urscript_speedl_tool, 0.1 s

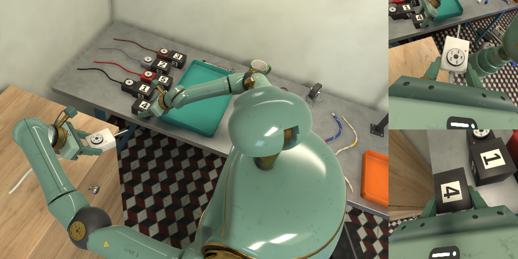R -79 1068 934, -64 72 27, 39 -1 92, 65. L -205 847 583, 58 71 40, 56 0 -83, 54. Camera 1092, 10 78 62, 99 -12 0

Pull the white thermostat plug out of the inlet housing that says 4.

speedl(in_tool([0.000, 0.000, 0.000, 0.00, 0.00, 0.00]), a=5) # right
rq_move(74) # right
speedl(in_tool([0.000, 0.000, 0.000, 0.00, 0.00, 0.00]), a=5) # left
rq_move(152) # left
